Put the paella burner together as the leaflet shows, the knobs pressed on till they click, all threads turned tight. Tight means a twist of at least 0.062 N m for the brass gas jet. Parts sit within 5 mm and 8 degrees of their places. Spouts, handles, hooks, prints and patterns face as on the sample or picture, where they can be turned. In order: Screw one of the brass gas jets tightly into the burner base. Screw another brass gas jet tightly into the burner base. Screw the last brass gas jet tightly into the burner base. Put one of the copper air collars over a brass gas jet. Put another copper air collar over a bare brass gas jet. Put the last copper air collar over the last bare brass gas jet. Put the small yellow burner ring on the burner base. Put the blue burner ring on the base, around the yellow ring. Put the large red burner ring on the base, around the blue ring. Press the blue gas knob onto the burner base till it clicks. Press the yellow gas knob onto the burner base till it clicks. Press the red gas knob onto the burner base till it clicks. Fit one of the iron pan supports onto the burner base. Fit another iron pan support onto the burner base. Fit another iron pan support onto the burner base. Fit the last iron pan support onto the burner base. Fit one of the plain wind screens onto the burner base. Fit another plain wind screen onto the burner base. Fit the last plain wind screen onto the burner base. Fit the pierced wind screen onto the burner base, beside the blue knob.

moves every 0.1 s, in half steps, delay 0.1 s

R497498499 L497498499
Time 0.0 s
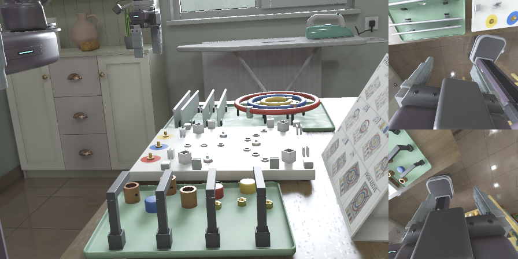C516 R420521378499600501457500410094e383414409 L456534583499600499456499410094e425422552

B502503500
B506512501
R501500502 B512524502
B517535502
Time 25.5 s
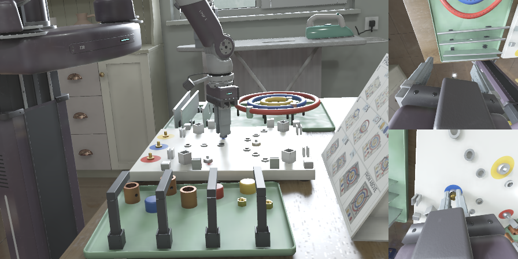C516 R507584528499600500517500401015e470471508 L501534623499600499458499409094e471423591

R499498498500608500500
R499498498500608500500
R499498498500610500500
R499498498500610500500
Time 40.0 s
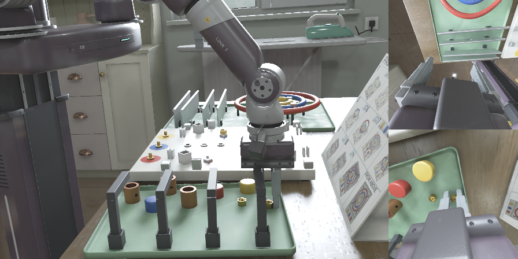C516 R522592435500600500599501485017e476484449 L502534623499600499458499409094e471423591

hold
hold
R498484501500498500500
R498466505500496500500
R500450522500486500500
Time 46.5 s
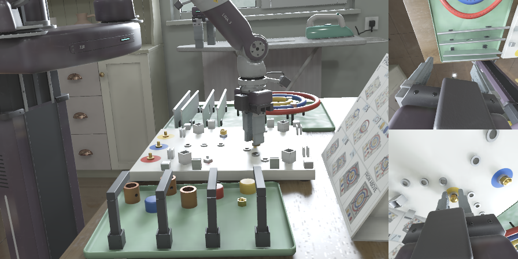C516 R525584506499600500449500586025e478478493 L502534623499600499458499409094e471423591

R497496499500494500500
R497496499500458500500
R500498500500416500500
R500498500502396499500
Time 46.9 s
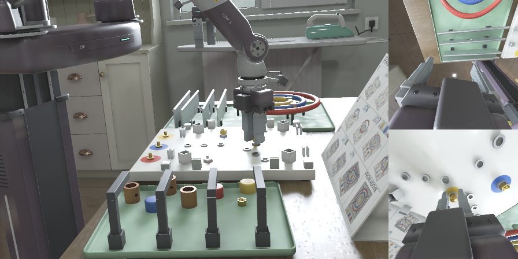C516 R525584506499600499425499566025e478478493 L502534623499600499458499409094e471423591

R498498501502392499500
R497498499500390500500
R499498498500390500500
R499498498500390500500
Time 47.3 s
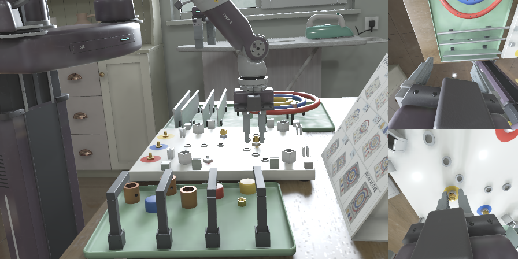C516 R525584506499600500401499489025e478478493 L502534623499600499458499409094e471423591

R498498501500392500500
R498498501500390500500
R497498499500390500500
R497498499500390500500
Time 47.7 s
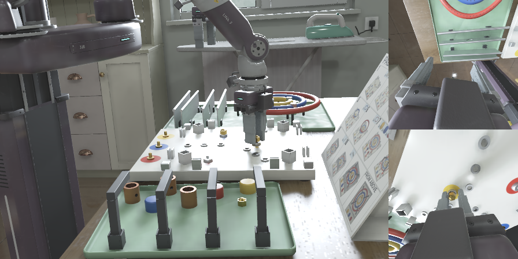C516 R526584506499600500441499420025e478478493 L502534623499600499458499409094e471423591

R500498500500390500500
R500498500500392500500
R497496499500392500500
R497496499500392500500
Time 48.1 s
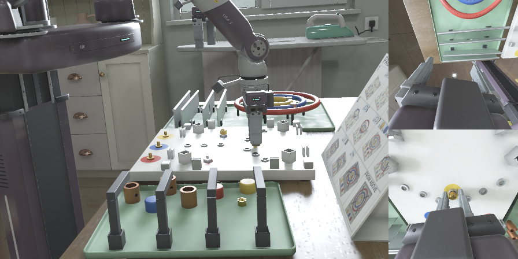C516 R526583506499600500519500402025e477478493 L502534623499600499458499409094e471423591

R497498499500390500500
R497500499500390500500
R500498500500390500500
R500498500500390500500
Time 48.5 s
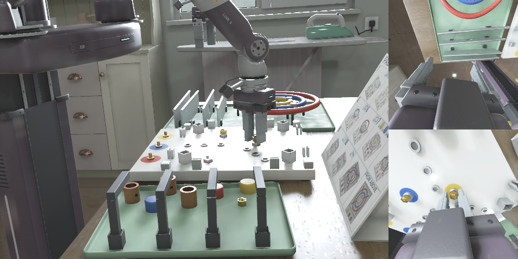C516 R526583506499600500586501448025e477478493 L502534623499600499458499409094e471423591

R497498499500392500500
R497498499500390500500
R497498499500392500500
R497498499500392500500
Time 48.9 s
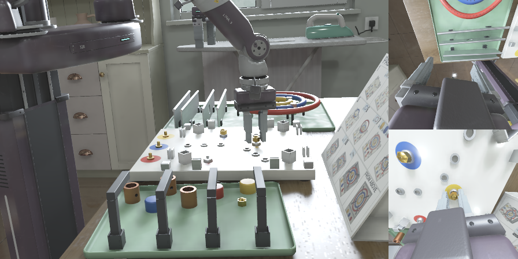C516 R526583506499600500596501528025e477479493 L502534623499600499458499409094e471423591

R498498501500390500500
R500496500500390500500
R499496498502390499500
R499498498502392499500
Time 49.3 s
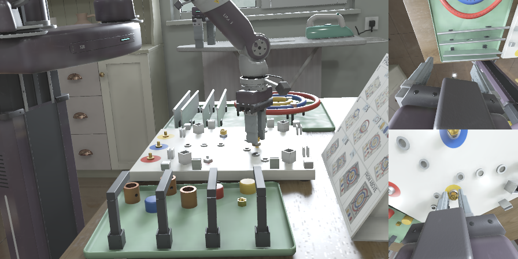C516 R526583507499600500544501590025e477479493 L502534623499600499458499409094e471423591

R497498499500402500500
R498498501500440500500
hold
R497498499500498500500
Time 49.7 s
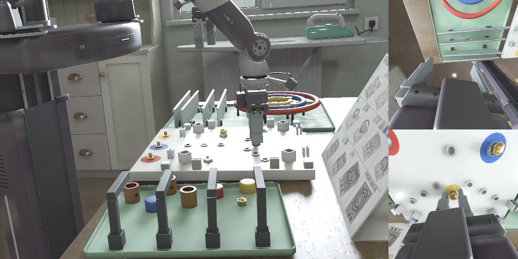C516 R526583507499600500499500600025e477479493 L502534623499600499458499409094e471423591

hold
R497498499500500500488
hold
hold
hold
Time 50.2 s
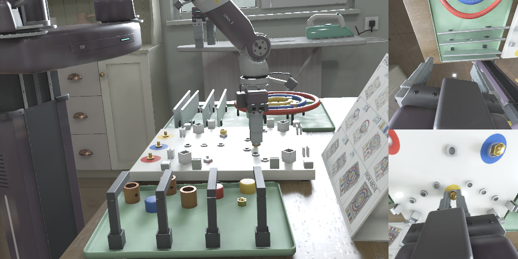C516 R526583507498600500499500600017e477479493 L502534623499600499458499409094e471423591

R497498499500524500500
R497498499500566500500
R497498499499596498500
R497498499499606498500
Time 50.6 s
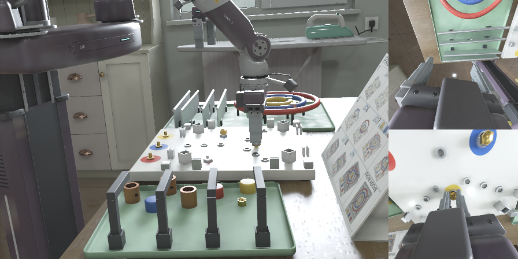C516 R526583507499600500541501591017e477479493 L502534623499600499458499409094e471423591

R497498499500608500500
R497498499500608500500
R497498499500608500500
R497498499500610500500
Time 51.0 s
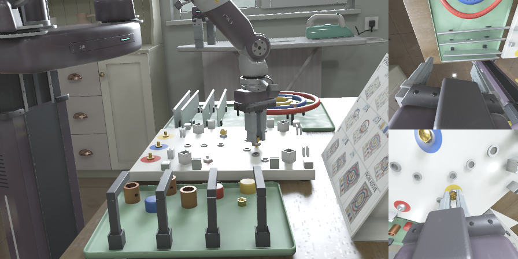C516 R526583507499600500595501532017e477479493 L502534623499600499458499409094e471423591

R497498499500610500500
R497498499500610500500
R497498499500610500500
R497498499500610500500
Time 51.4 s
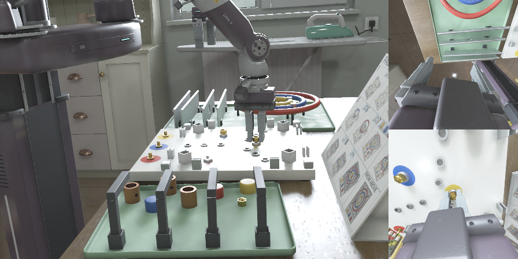C516 R526583507499600500588501452017e477479493 L502534623499600499458499409094e471423591

R497498499500610500500
R497500499500608500500
R497500499500608500500
R497500499500610500500
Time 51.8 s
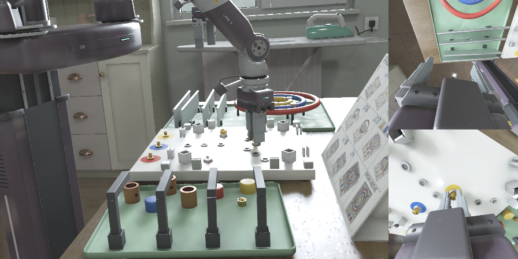C516 R526583507500600500524500403017e477479493 L502534623499600499458499409094e471423591

R497500499501610502500
R497500499501608502500
R497500499500610500500
R497500499500608500500
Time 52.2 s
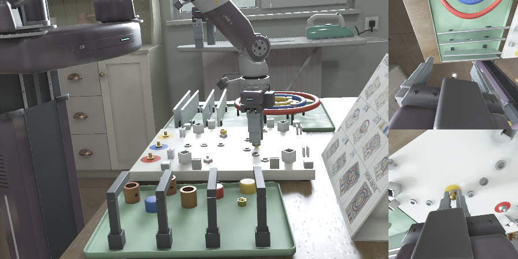C516 R526583507499600500444499417017e477479493 L502534623499600499458499409094e471423591

R497500499500610500500
R497500499500610500500
R497500499500608500500
R497500499500610500500
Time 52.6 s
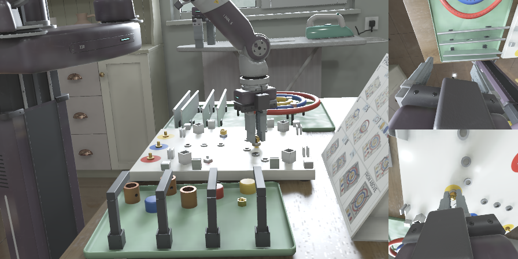C516 R526584507499600500401499485017e477479493 L502534623499600499458499409094e471423591

R497500499500608500500
R497500499500608500500
R497500499500584500500
R497500499500540500500
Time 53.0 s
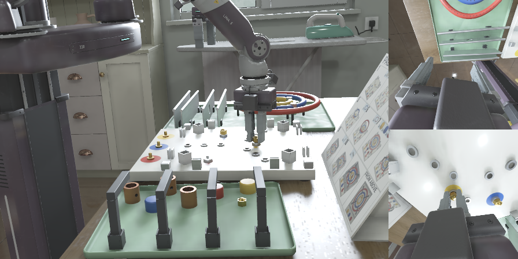C516 R526584507499600500418499557017e477479493 L502534623499600499458499409094e471423591

hold
hold
R497500499500544500500
R497500499500580500500
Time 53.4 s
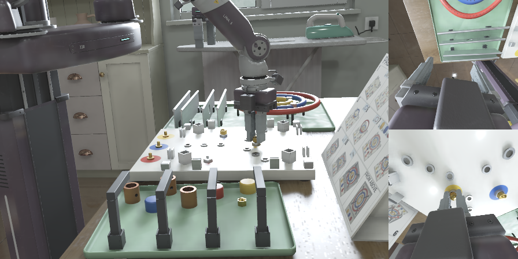C516 R526584507499600500430499571017e477479493 L502534623499600499458499409094e471423591

R497500499500558500500
hold
hold
R497500499500500500500
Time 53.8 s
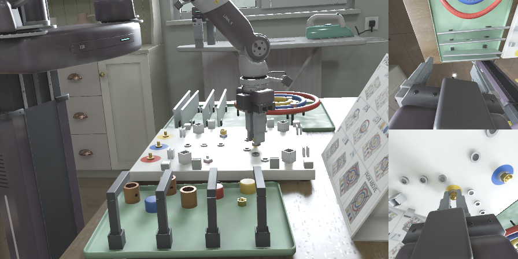C516 R526584507499600500450500587017e477479493 L502534623499600499458499409094e471423591

hold
hold
R497500499500498500510
R497500499500498500508
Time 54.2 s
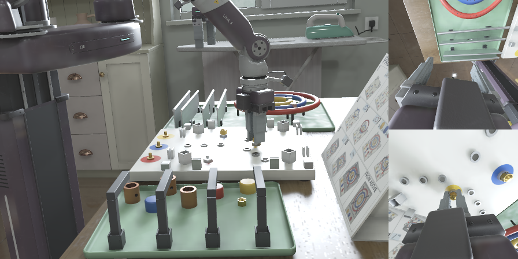C516 R526584507499600500451500587027e477479493 L502534623499600499458499409094e471423591

hold
hold
R497496499500494500500
R497496499500458500500
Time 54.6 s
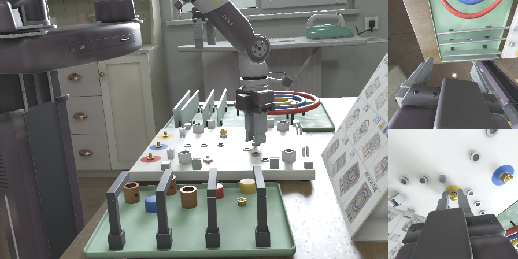C516 R526584507499600500449500586025e477479493 L502534623499600499458499409094e471423591

R499498498500420500500
R500498500500400500500
R498498501502392499500
R497498499502392499500e505494502 Le501504502
